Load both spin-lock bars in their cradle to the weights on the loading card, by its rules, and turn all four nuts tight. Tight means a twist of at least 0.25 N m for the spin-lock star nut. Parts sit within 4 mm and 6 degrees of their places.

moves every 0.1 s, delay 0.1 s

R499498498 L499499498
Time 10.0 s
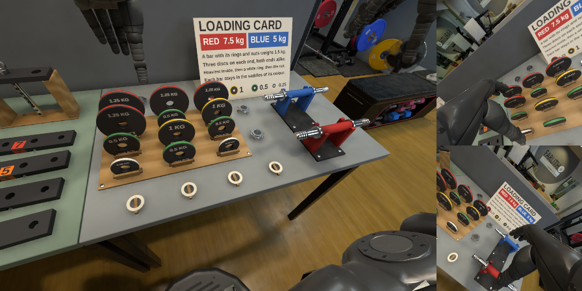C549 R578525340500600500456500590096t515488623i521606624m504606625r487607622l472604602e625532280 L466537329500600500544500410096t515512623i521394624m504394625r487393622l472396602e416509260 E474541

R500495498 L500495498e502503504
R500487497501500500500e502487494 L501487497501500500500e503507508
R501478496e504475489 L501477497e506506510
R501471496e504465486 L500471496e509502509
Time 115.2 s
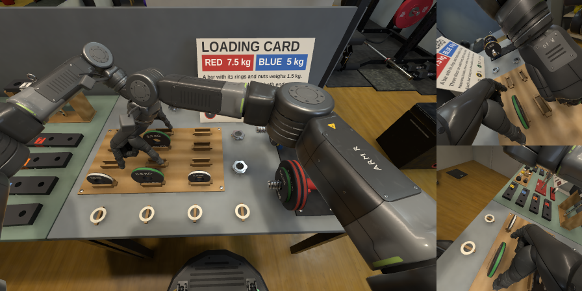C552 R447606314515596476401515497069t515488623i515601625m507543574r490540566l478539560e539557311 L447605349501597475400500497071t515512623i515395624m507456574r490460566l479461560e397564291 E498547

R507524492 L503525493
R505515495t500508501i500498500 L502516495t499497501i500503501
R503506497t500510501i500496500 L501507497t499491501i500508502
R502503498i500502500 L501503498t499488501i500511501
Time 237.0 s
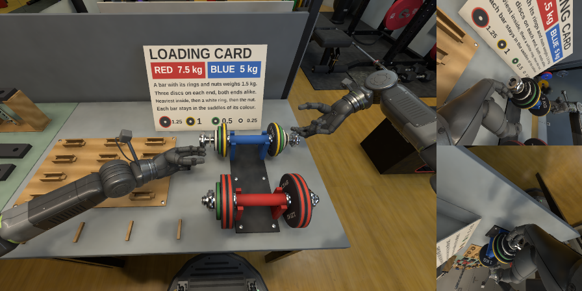C552 R565601353400500497500596473062t515506624i525587626m508579624r490540566l479540559e617572281 L488610326600500503503442419065t515494624i522417625m505412625r490459566l478461559e379591256 E498547

R495514473m500517502 L499490525i503490499
R498504464m499511501e522496470 L499478525i503494500
R499493462m498502500 L500470520501500500500
R499486466500500500500i499498500m497495500 L500468512i503506501
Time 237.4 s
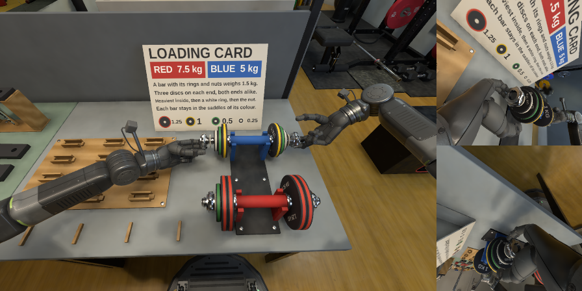C552 R564604343400500497501597475075t515506624i526592625m509600626r490540566l479539559e624572270 L488607335600501503503441419073t515494624i523403624m505408625r490459566l478461559e381586263 E498547

R499479475i497490501m497493500 L500468502i502507501m502509500
R499476486i497485501m498492499 L501473492500500499500i500506501m502514500
R498478500i499484501m499493500 L501485483m501514499
R498482513i500487500 L501496478498500500500i498502500m499513499
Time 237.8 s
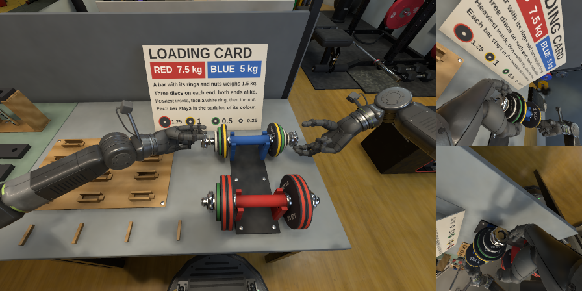C552 R563597336400500497500597475069t515506624i522590625m506591625r490540566l479539559e628568266 L488595336600500503502442419069t515494624i525411625m508408626r490459566l478461559e380584265 E498547

R497489524501500500500i501491500m500498500 L501509475i499501500m498509499
R497497531 L501519474
R497508532i502502501 L502530476m498500500
R497515530i502505500 L503534483497501500500m498493502
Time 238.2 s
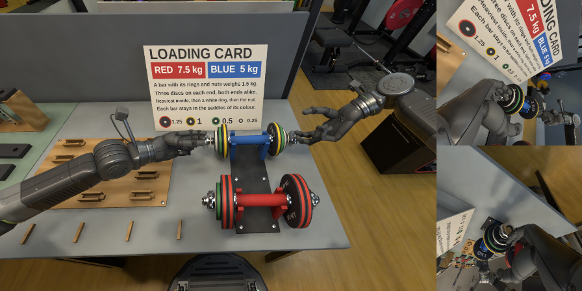C552 R563592345400499497500597475060t515506624i523579625m504584625r490540566l479539559e622570276 L489597328600500503503442419059t515494624i524414626m508425623r490459566l478461559e379588259 E498547

R496523524501501499500i501507500m502507501 L503534495m498490502e503509496
R495527514i500506500m502512502 L502529506497500500500i499489500m499493501e504505504
R495526500501500500500m502515502 L501519517498500500500i500486499m500495500e506500512
R495522487m502517502 L501507522i501485499e506495518
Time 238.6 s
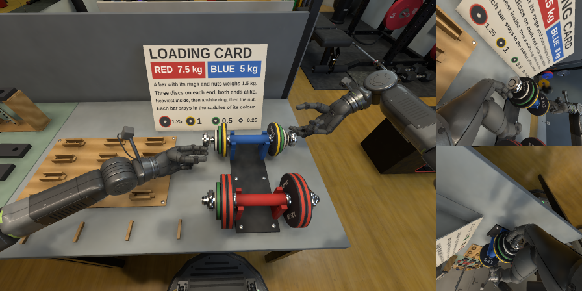C552 R563600353400500497501597477061t515506624i524587625m508579624r490540566l479539559e618572280 L490609326600500503503439421062t515494624i521419626m506414625r490459566l478461559e380590258 E498547

R496515473m500517502 L500492526i502487499e505489522
R497507464500500500500m498513501 L499481526500500500500i504492499
R498494462m496503501 L499472519i504500500
R499487466m497496501 L500469512i503505501
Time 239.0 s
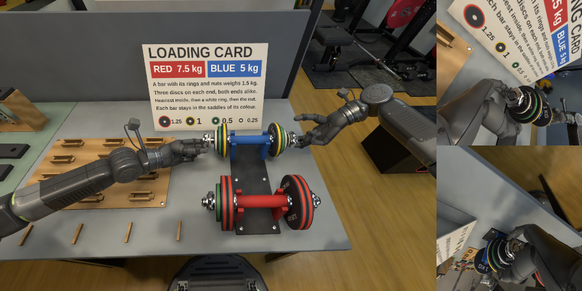C552 R562603341400500498500598478076t515506624i526595625m508599625r490540566l479539559e624573269 L490605335600501503503438422074t515494624i524404624m505405625r490459566l478461559e381585265 E498547

R499480474500499500500i497491500m497494500e513486482 L501469503i502506501m502509500
R499476485i497485501m499492499 L501474494500500499500i500506501m502515500
R498477499i498484501m500493499 L501485484i499505500m500513499
R498481512i500486501 L501496478498500500500i499503500m499512499
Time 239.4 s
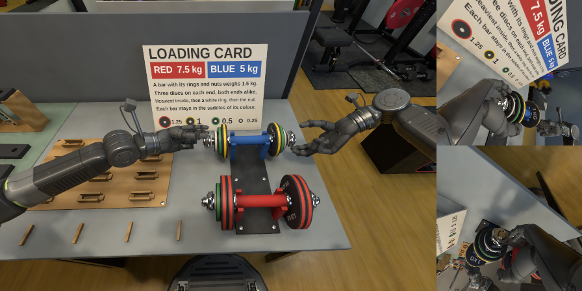C552 R562597335400500497500598478070t515506624i522591625m506591625r490540566l479539559e628569266 L490595337600500503502439421069t515494624i525410625m508410625r490459566l478461559e381583267 E498547

R497489524501500500500i501491500m500497500 L501508474i499502500m498508499
R497496530i502495500 L501519473
R497506532i502501500m500499500 L502529475m498499500
R497513530i502505501 L503532482m498493502
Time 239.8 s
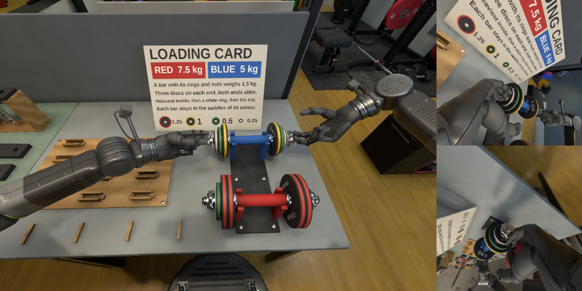C552 R561592345400500496500598479060t515506624i523579625m504583625r490540566l479539559e623570275 L491597328600500503503439421060t515494624i524415625m507423623r490459566l478461559e379586262 E498547

R497522523501501500500i501507500m502507501 L503534493497500500500i499495500m498493502
R496526514502501500500i500506500m502511502 L502530505496500500500i499489500m499494501
R496529500508500500500m502514502 L501523517490500500500i500485500m500496500e505494518
R496527486513500500500i500502500m501516502 L501512525486501500500i501484500
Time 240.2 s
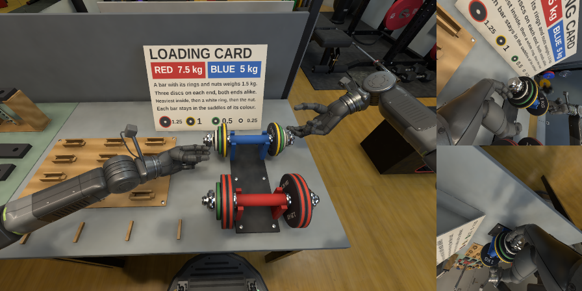C552 R561600352400499497500599484063t515506624i524586625m508581624r490540566l479539559e619573279 L492609327600500503502434425063t515494624i521418625m506414625r490459566l478461559e381589261 E498547

R497516470510500500500m499514501 L500493530489500500500i503487500
R499501461505500500500e525490463 L500477528
R500489458m499497500 L500467521i502499500
R500483461502500500500m499492500 L499463516499500500500i501503500m501502500
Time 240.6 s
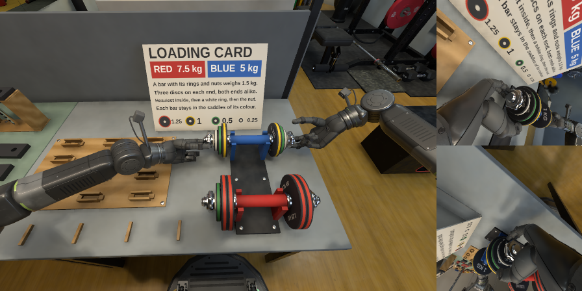C552 R560603339400500497500600493075t515506624i527597624m507596625r490540566l479539559e627571264 L492603337600500503502427432075t515494624i524405625m504404625r490459566l478461559e382582270 E498547

R500477468508500500500i497490501m499492500 L500463509493500499500i500506500m502510500
R500475476515500500500i497484502 L500467501486500499500i499506500m501515499
R498478489518500500500i499486501 L501480492481500500500i499505500m500511499
R498485503517500500500i500495500 L500492487482500500500m500502500
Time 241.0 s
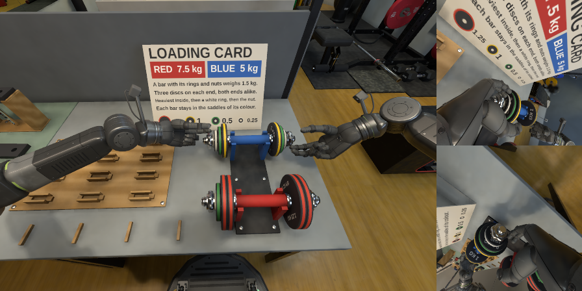C552 R560595330400500497500600509065t515506624i523585625m506588625r490540566l479539559e634564254 L492591340600500503502417444065t515494624i524411625m507416625r490459566l478461559e383576276 E498547

R498490522512500501500i501502500 L501507478488500500500m500497500e496496496
R498495534i501504500 L501518470m499496500e492501488
R497500539 L502528467498501500500m498494501
R497506538502500500500i501506500 L503533472497501499500m498490502
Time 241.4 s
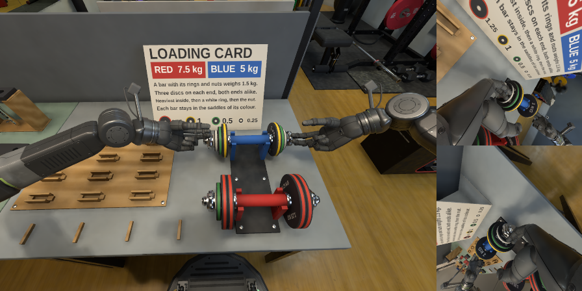C552 R560592341400500497499598520061t515506624i523584625m505579624r490540566l479539559e631568262 L492595331600500504502412452060t515494624i524419625m507417624r490459566l478461559e380576273 E498547

R496515531508500500500i501505500m502510501 L502532487491501499500m499492501
R496520520514500500500i500501500m502513501 L501528500485500499500i500489500m500499500
R497522503518500500500m501513501 L500518513482500499500i501491500
R499520487518500501500 L499509520482500500500i501497500m500502500
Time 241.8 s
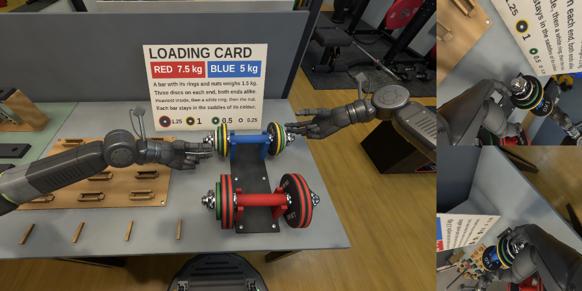C552 R559599349400500496499594535068t515506624i524588625m507590625r490540566l479539559e627573264 L493606328600500504501405468068t515494624i523411625m506411625r490459566l478461559e382579271 E498547

R501517472512501501500m499499500 L499497529488501500500i500501500
R501514464m499496500 L499489534
R500510460501500500500 L498482536i500503500
R500505462501499500500m499492500 L498479532499499499500i501507501
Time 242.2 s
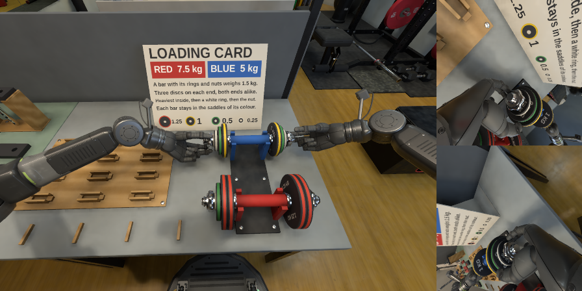C552 R559605339400500498499589545072t515506624i525592625m507594625r490540566l479539559e632570252 L492605339600501502501402480070t515494624i523407625m505409625r490459566l478461559e388579279 E498547

R499509476507499500500i498492501m499491500 L498493522494499499500i501507501m502507500
R498515494513499501500i498487501m500497500 L499511510488500499500i500502500m502513499e513501511
R497514504511500501500i499488501m500501500 L499517502489500500500i500499500m500511499e509503507
R499507505i499493500 L499509501
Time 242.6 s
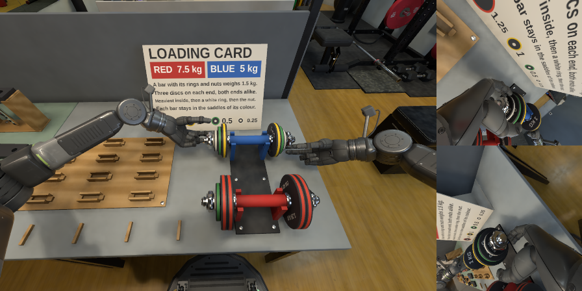C552 R559610333400500497498583555065t515506624i524587625m506586625r490540566l479539559e633571248 L492604347600500503500401490065t515494624i524414625m507413625r490459566l478461559e392579284 E498547

Ri500501500 Lm500499500
Ri500503500 Lm500497501
Ri501504500
R499498504t500506500i500495500m500495500 L499502493t500494500i500505500m500505500
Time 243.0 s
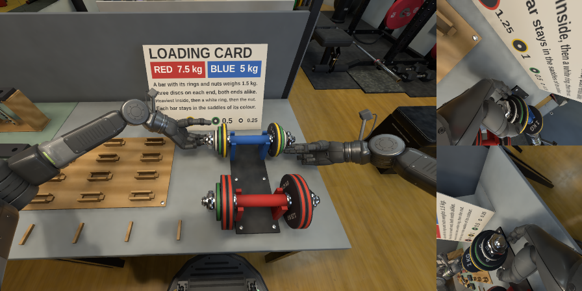C552 R559611334400500497498583556065t515506624i523586625m506587625r490540566l479539559e633571248 L492605347600500503500400492065t515494624i524413625m507414625r490459566l478461559e392579284 E498547

R498496514500499499500i500496500 L499508483m500505500
R498494520t500506500i500495500m500495500 L499510478t500494500i500505500m500505500
R497492518t500505500i500495500m500495500 L499506480t500495500i500505500m500505500
R498493510t500505500m500495500 L499501487t500496500i500505500m500505500
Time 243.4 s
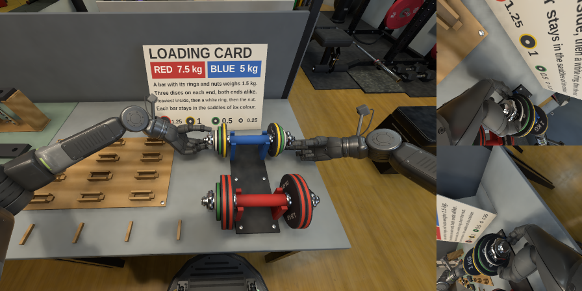C552 R559609340400500496498583556053t515513624i523580626m506581625r490540566l479539559e631574253 L492609341600500503500400492053t516487624i524419625m507420625r490459566l478461559e389580280 E498547

R499495503499500500500i500495500m500495500 L500499493501500500500t499496500i500505500m500505500
R500498500498500500500t500504500i500498500m500495500 L500499497502500500500t499501500i500505500m500505500
Rt500499500i500499500m500499500 L500499498502500500500t499500500i500501500m499500500
R500498499499501500500t501511499i500494499m500495499r500500499l500500499 L499499499502500500500t500488499i499505499m499505499r500500499l501500499
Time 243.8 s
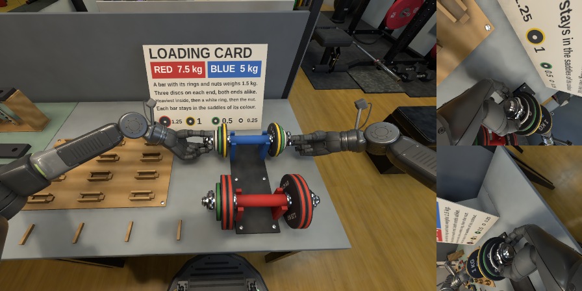C552 R559609341400500496498584555048t515515624i524578626m506577626r490540566l479539559e631575254 L492609339600500503500400490049t515487624i524423626m506424625r490459566l478461559e389581279 E498547

R499498499498501500500t502524496i499488498m500490497r500500497l501500498 Lt502475495i499510498m499510497r500500497l501500497
R499498499495500499500t503532492i499484497m500485495l501501497 L499498499505500500500t503467492i498515497m500514495
R500499499489500499500r500500497 L499499499511500500500t503469492i498515497r500500497l501500497
R500499499485500499500t505531491i498482496m499483495r500500497l501500497 L499499499515500500500t503469492i498518497m500516496r500500497l501500498
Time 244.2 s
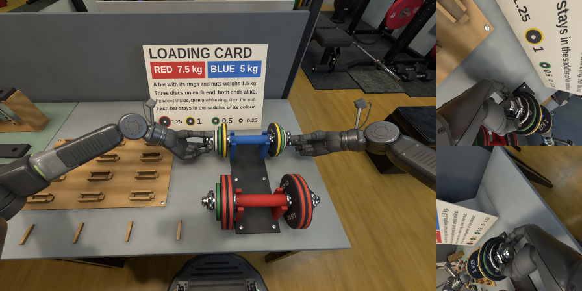C552 R559608341400500497499587549044t513518624i525577625m507577625r490540563l479540556e631574256 L492609339600500503501401483044t516483624i523423625m506425625r490460563l479461556e388581278 E498547

R500499499483500499500m499483495r500500497l500500498e497496512 L499499499517500501500m500515496l501500498
R500499499483500499500t508531491r500500497l500500498 L499498500518500501500t499469492r500500497l500500498
R500499499482500500500r500501497l500500498 L499498500518500500500
R500499498482500500500t511531492l500501498 L499498500518500500500t496469492i499519496r500499497l500500498
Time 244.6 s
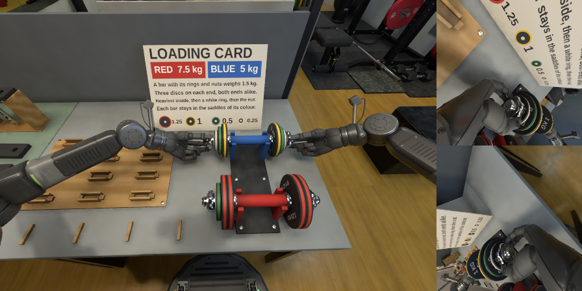C552 R559608342400500497500596528043t509518624i525575625m507578625r490540559l479540554e629573260 L493609339600500503501408461042t520482624i523423626m505427625r490460559l479461554e386582275 E498547

R500499498482500499500t513532492i497484497m499482495r500501498l500501498 L499497501518500500500
R499499497485499499500 L499497501515500500500e496500496
Rt511531491m498481494r500501498l500501499 L499496501510499500500t494469491m501511496r500499498l500499499
hold
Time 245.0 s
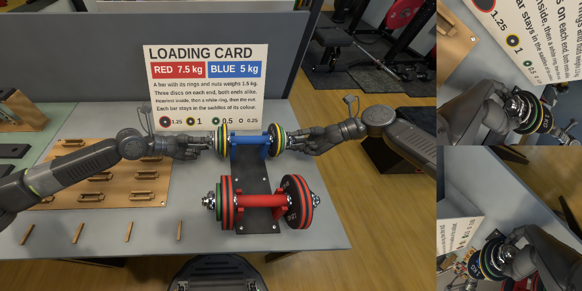C552 R559608342400501497500599512042t512519624i525574625m508578626r490541557l478541552e628574263 L493609338600500502501415447042t521482624i522423626m505429625r490459558l479461552e385582273 E498547

hold
Rt512531491r499502499l500501499 Lt492469491r499499499l500499499
hold
R499500495497500500500 L499496502506500500500t491470491l500499499
Rt513531491m498480494 L499496502510500500500
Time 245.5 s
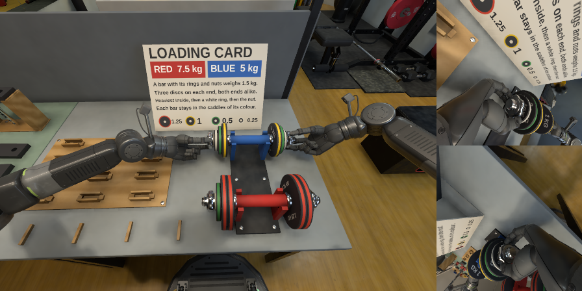C552 R559608342400501498500599511042t513519624i525574625m507578626r490543556l478542551e628574263 L493609338600500503502417444042t519482624i522423626m505428625r490458556l478459551e384582273 E498547

L499496502512500500500t491469491i501519496r500499500
R500500495498499500500 L499496502512499500500
L499495502509499500500t490470491
L498494503506499499500t499473492i499520496
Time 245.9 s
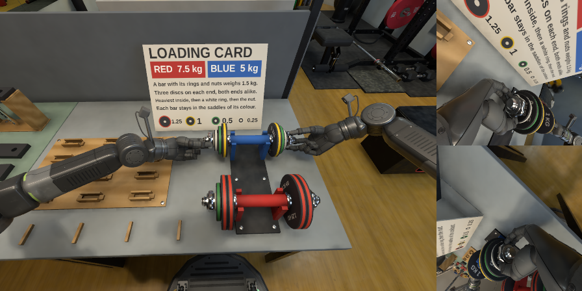C552 R559608342400501497500599511042t515519624i526574625m507578626r490543556l478542551e628574263 L493610338600501503503423436036t508478623i523423625m505430624r490457556l478458551e384584271 E498547

hold
Lt504475493
hold
R500500496501499500500t506516497i497492499m499490498 L498493503499500499500t502487498i500510499m501504499
R500500496507499500500t499500500i500499500m500499500 L497493503493500499500t499500500i501500500m500500501
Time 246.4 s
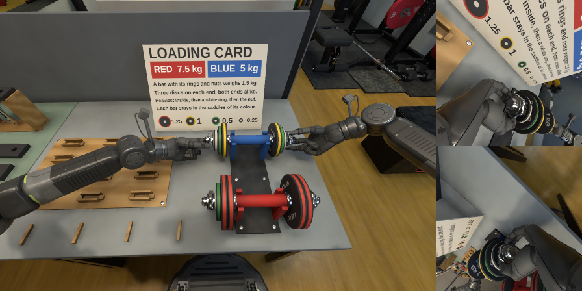C552 R559608342400501497500599513043t515518624i526574625m507578626r490543556l478542551e628574263 L493610338600501503502423436037t509478623i523423626m505430624r490457556l478458551e384584271 E498547

R501499496509500500500t500499500i500501500m500501500 L497493503491500499500t500501500i500499500m500499500
R501499496506500500500t499499500i500501500m500502500 Lt501501500i500499500m500499499
Rt499499500i500502500m500502500 Lt501502500i500499500m500500499
Rt499498500i500502500m500503500 L499497501500499500500t501502500i500498500m500500499
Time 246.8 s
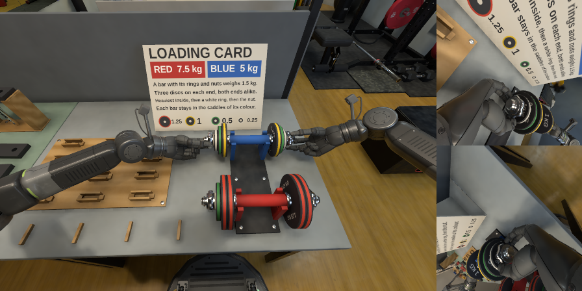C552 R559608341400501497500598521048t516516625i526577626m507580626r490543556l478542551e629573261 L492609339600500503502418443043t508481623i523420626m505425625r490457556l478458551e384583273 E498547

Rt499491500i499508500m500508500r500498504l501498503 L499497501t504510500i500492499m501492499r500502503l500501503
Rt500489499i498512499m500511499l500499503 L499498500500500500500t507517500i500487499m502485499r500501503
Rt500492500i498509500m500507500r500498507l501497504 Lt506513501i501491500m502484500r500502506l501502506
Ri499504500m499501500r500500504l501499505 Lt503506500i501498500m501492500r500500504l501501503
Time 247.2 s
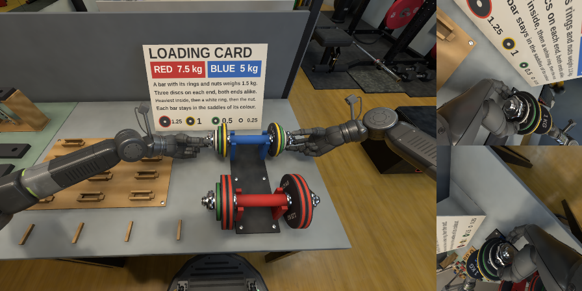C552 R559608341400501497500598521068t515506624i524588625m507590625r490541560l478540554e629573261 L492608339600500503502418443070t514495624i523408625m506412624r490458560l478460554e384582273 E498547

Rr500500504l500500503 Lt501500500i500503500m500500501r500500502
R504498499l500500503 L495499498i500503500r500500502l500500502
R510497499r500500502 L489497498l500500503
R519491500r500500502 L480491499r500500502l500500502
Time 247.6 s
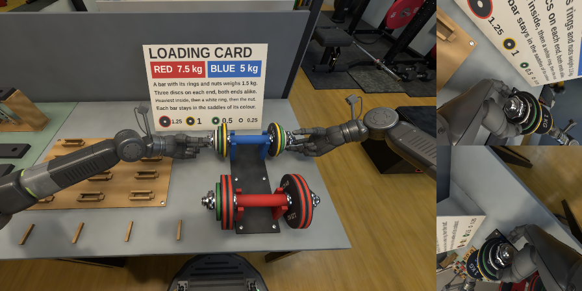C552 R561608341400501497500598521069t515505625i524589626m506589626r490541564l478539558e629573260 L490608339600500503502418443069t514495624i524411625m506411625r490459563l478461558e383582272 E498547

R523483500l501500501 L475483499r500500502l501500502
R523472500r500499501 L475472499
R518465499 L480465498
R512468499l500500501 L487468498r500501501
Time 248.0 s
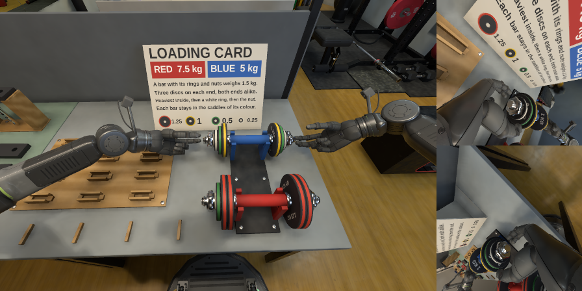C552 R570599342400501497500598521069t515505625i524589626m506589626r490540566l479539559e631569259 L481599339600500503502418443069t514495624i524411625m506412625r490459565l479461559e378576267 E498547

R507477499 L492478499
R503488499 L497489499r500501501
R501495500
hold
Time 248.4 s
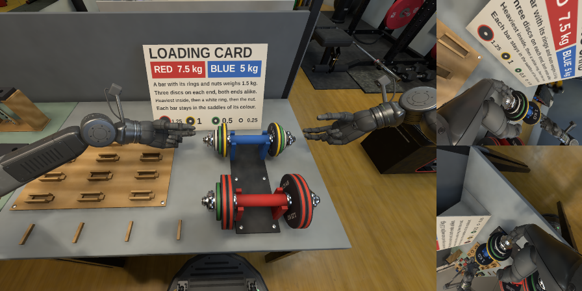C552 R572593342400501497500598521069t515505625i524589626m506589626r490540566l479539560e631567259 L480593339600500503502418443069t514495624i524411625m506412625r490460566l479461560e377574267 E498547

hold
hold
hold
hold
